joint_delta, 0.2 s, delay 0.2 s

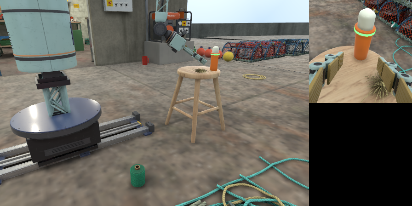R joints 10 74 111 -158 60 3, 888 -269 520, 68 -46 -57, -56 -83 0, 86. Torso joints 21. Camera -74 -1212 740, 49 79 -37, 85 -53 -1

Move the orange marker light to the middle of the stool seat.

R520525417494447474500
